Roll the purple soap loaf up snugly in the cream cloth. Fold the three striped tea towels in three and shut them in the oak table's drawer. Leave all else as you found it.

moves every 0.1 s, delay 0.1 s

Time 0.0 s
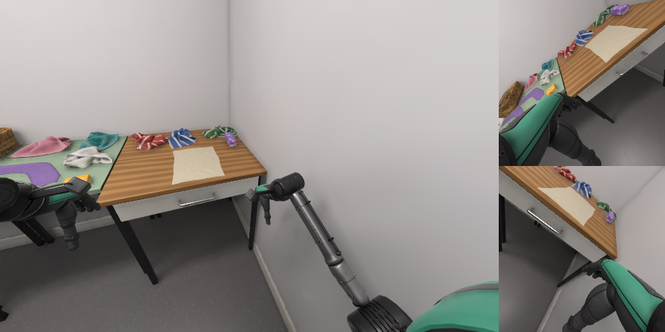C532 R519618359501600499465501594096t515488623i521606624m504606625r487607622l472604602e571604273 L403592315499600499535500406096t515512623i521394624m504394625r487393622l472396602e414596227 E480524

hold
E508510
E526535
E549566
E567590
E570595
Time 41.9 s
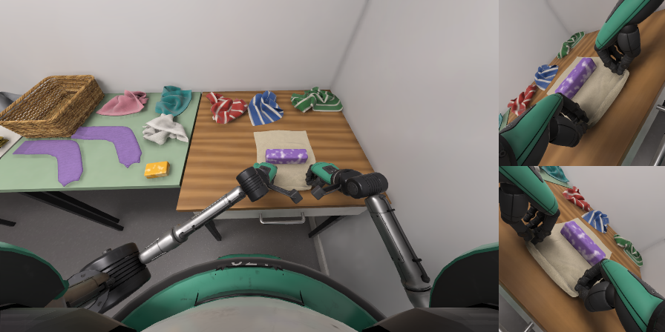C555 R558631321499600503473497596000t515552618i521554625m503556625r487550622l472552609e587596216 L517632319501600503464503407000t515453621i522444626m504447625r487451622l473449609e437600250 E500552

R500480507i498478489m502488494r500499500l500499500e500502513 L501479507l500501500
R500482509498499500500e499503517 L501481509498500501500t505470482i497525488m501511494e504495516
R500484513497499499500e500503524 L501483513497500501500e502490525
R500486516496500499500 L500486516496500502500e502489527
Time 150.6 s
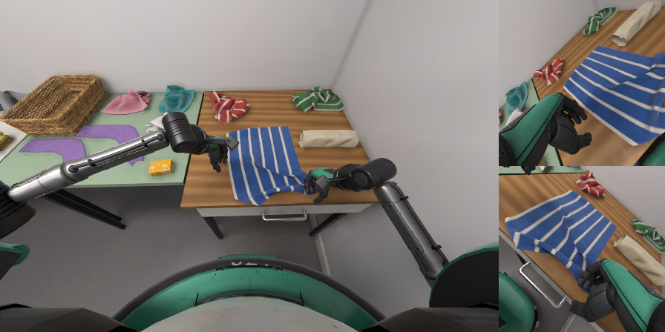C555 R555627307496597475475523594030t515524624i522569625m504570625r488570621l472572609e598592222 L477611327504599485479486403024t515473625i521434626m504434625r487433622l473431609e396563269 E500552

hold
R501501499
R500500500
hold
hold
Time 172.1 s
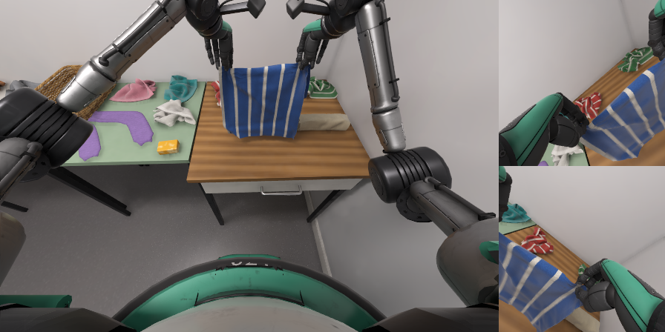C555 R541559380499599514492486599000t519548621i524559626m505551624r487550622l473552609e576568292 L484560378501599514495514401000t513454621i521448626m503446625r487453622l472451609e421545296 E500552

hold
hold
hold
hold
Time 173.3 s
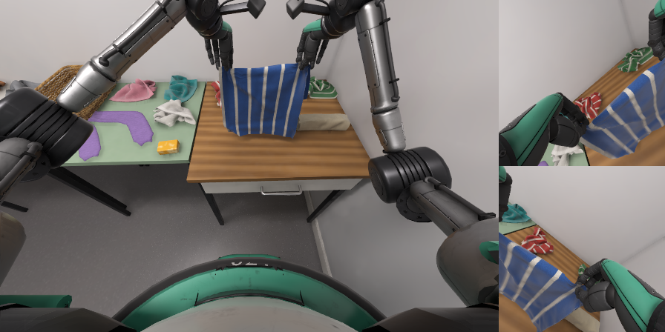C555 R541559380499599514492486599000t519548621i524559626m505551624r487550622l473552609e576568292 L484560378501599514495514401000t513454621i521448626m503446625r487453622l472451609e421545296 E500552

hold
hold
hold
hold
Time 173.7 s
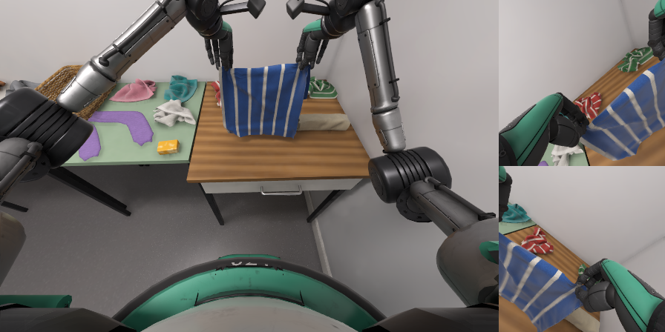C555 R541559380499599514492486599000t519548621i524559626m505551624r487550622l473552609e576568292 L484560378501599514495514401000t513454621i521448626m503446625r487453622l472451609e421545296 E500552

hold
hold
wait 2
R500501505 L500501504
R500502510 L500502510
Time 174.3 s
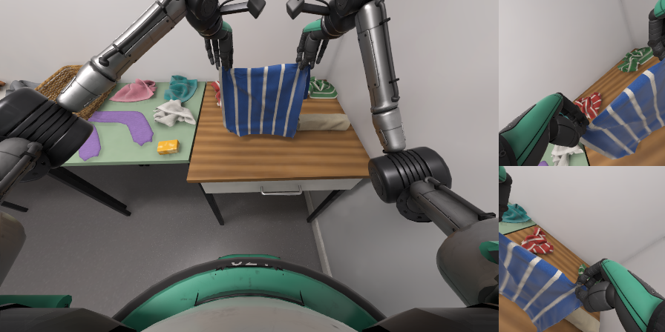C555 R541559380499599514492486599000t519548621i524559626m505551624r487550622l473552609e576568292 L484560378501599514495514401000t513454621i521448626m503446625r487453622l472451609e421545296 E500552

R500504517 L501504516
R500505522 L501506520
R500506524 L500506522
R500506523 L500506520
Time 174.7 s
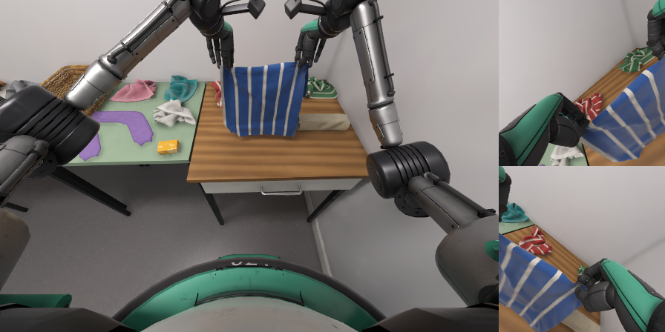C555 R541561386499599514492486599000t519548621i524559626m505551624r487550622l473552609e574566294 L484561384501599513495513401000t513454621i521448626m503446625r487453622l472451609e424545297 E500552

R500507516 L500507514
R500508507500500500500 L500508506
R500510494 L500510493500500500500
R500511483 L500511483e488506495
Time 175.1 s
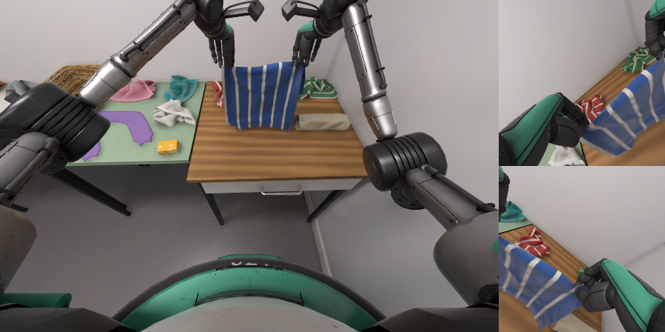C555 R540564393499599513492487599000t519548621i524559626m505551624r487550622l473552609e572563296 L483565390501599513495513401000t513454621i521448626m503446625r487453622l472451609e428545298 E500552

R500511478499500500500 L499511478499500500500
R500511477 L499511477
R500512477498500500500 L500512477498500500500
R500512477 L500512478
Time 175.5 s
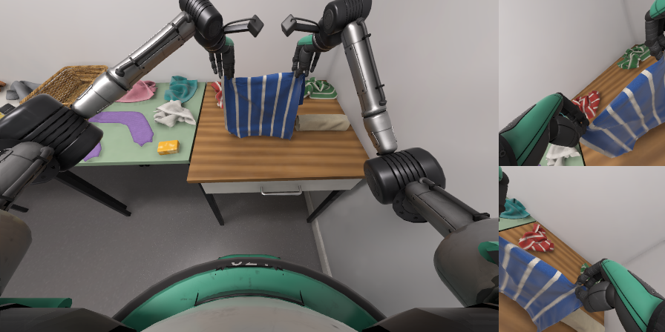C555 R541569385499599513492487599000t519548621i524559626m505551624r487550622l473552609e575570291 L484570383501599513495513401000t513454621i521448626m503446625r487453622l472451609e422548296 E500552

R500511478498500500500 L500511477498500500500
R500512477 L499512476
R499511476498500500500 L500511476498500501500
R499512475 L499512476498500501500
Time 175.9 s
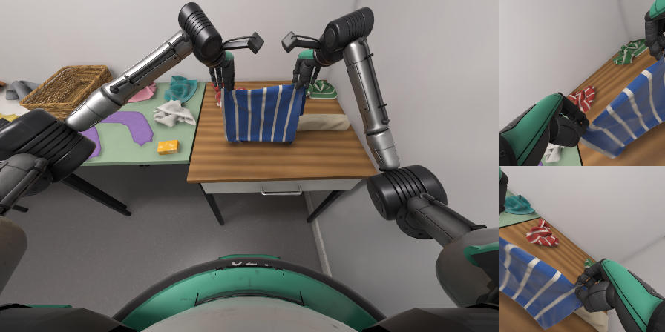C555 R541574376499599511492489599000t519548621i524559626m505551624r487550622l473552609e578576285 L484575373501599511495511401000t513454621i521448626m503446625r487453622l472451609e417552292 E500552

R500511475498500500500 L500511475498500500500
R500512475498500500500 L500512475498500500500
R500511475497500500500 L500511475498500500500e490504493
R500512475 L499512475498500500500
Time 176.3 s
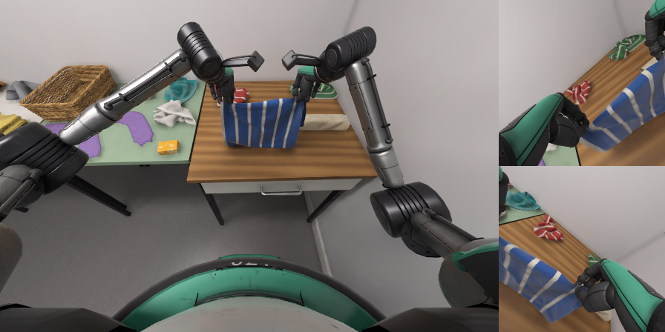C555 R541579366499600509492491599000t519548621i524559626m505551624r487550622l473552609e581582279 L484579363501600508495508401000t513454621i521448626m503446625r487453622l472451609e413556289 E500552

R500512475498500500500 L499512475498500500500
R500511475498500499500 L500511476498500500500
R500510476 L500510477498500501500
R500511477498500500500 L500511477498501501500
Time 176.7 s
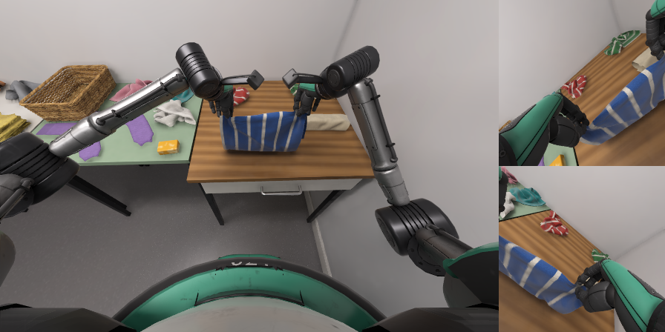C555 R541584355499600506492494599000t519548621i524559626m505551624r487550622l473552609e584586272 L484584353501600506495506400000t513454621i521448626m503446625r487453622l472451609e409558285 E500552

R500511477498500500500 L500510477498501500500
R500510477497500500500 L499510477498500500500
R499510477 L500510477498500500500
R499510477498500500500 L500511477498500500500
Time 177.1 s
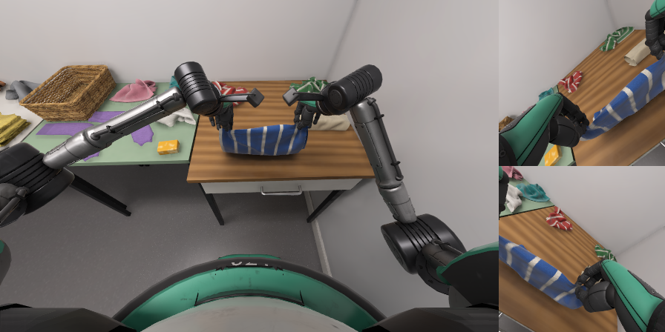C555 R541588346500600504492496600000t519548621i524559626m505551624r487550622l473552609e587589265 L484588343500600504494504400000t513454621i521448626m503446625r487453622l472451609e407560282 E500552

R500510477498500500500 L500510477498500500500e494502494
R501510479498500500500 L500510478498500501500
R500510485498500500500 L499510485498500501500
R500511492498500500500 L500511492498500500500
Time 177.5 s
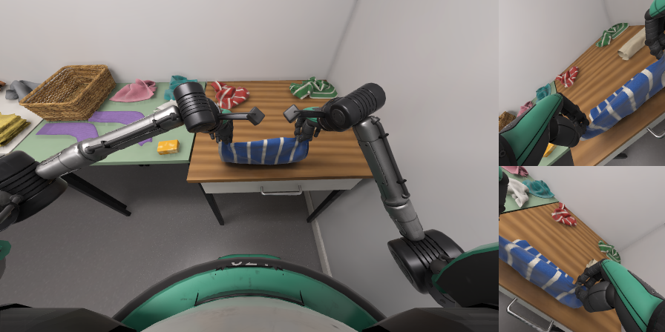C555 R541592336500600501492499600000t519548621i524559626m505551624r487550622l473552609e589592258 L484593333500600501494501400000t513454621i521448625m503446625r487453622l472451609e404562279 E500552

R500512499497499500500 L500512499497500500500
R500513503497499499500 L500513503497500500500
R500513505497500499500 L500513505497500500500m502513494
R500512505 L500512506498500500500
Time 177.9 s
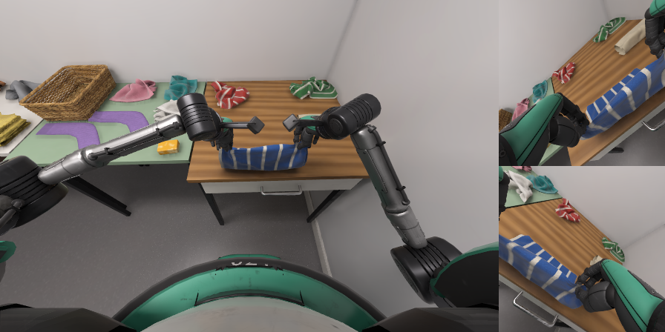C555 R541597335500600498491502600000t519548621i524559626m505551624r487550622l473552609e590593255 L484598332500600498494498400000t513454621i521448626m503446625r487453622l472451609e404563278 E500552

R500509504498500500500 L500509505498500500500
R500507503 L500507503
hold
hold
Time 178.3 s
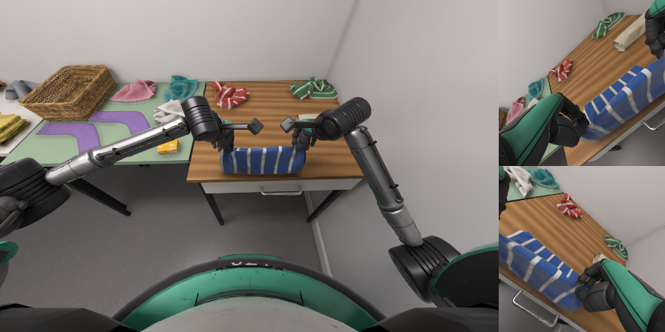C555 R541602336501600495492505600000t519548621i524559626m505551624r487550622l473552609e589593256 L484602334500600495494495400000t513454621i521448625m503446625r487453622l472451609e405565278 E500552

R500500500
L500500500
hold
hold
hold
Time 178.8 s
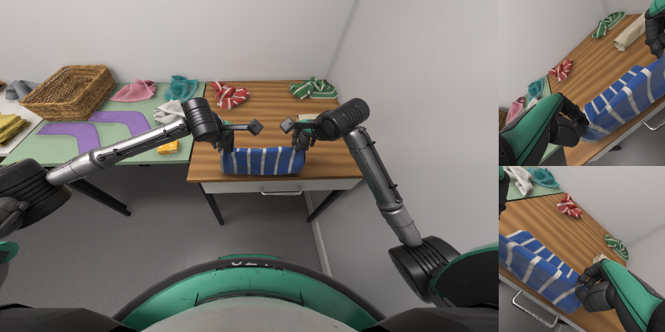C555 R541602336501600495492505600000t519548621i524559626m505551624r487550622l473552609e589593256 L484602334500600495494495400000t513454621i521448625m503446625r487453622l472451609e405565278 E500552

R500502501499500500500 L500501501499500501500
R500504502498500500500 L500504502498500501500
R500507503497500500500 L500508503497500500500
R500509505496500500500 L500510505496500500500
R500511508495500500500 L501510508495500500500
